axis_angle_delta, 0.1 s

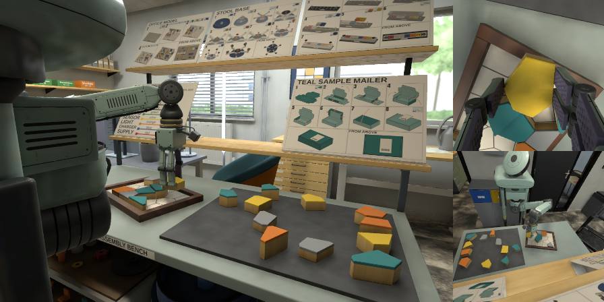R 595 84 95, 0 0 -100, -98 -20 0, 55. Base. Camera 11 -396 310, 87 45 -18, 46 -89 1

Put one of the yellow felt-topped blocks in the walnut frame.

position: 0.1 1.9 -0.5; rotation: 0.05 0.01 -1.00 10.5; gripper: 4.6
base: 0.0 0.0 0.0
